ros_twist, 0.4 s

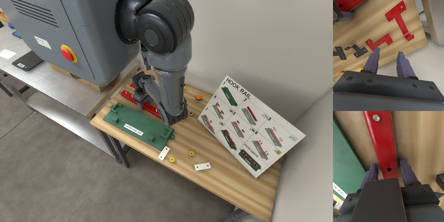R 239 26 17, 0 0 -100, 100 -10 0, 56. L 414 100 162, 0 0 -100, 67 74 0, 42. Base. Camera -300 -445 917, 51 30 -81, 50 -87 -1

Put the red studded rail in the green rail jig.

right_twist: {linear: {x: 0.000, y: 0.000, z: 0.000}, angular: {x: 0.00, y: 0.00, z: 0.00}}
right_gripper: {position: 0.056}
left_twist: {linear: {x: -0.011, y: 0.044, z: -0.042}, angular: {x: 0.00, y: 0.00, z: -0.71}}
left_gripper: {position: 0.042}
cmd_vel: {linear: {x: 0.000, y: 0.000}, angular: {z: 0.000}}
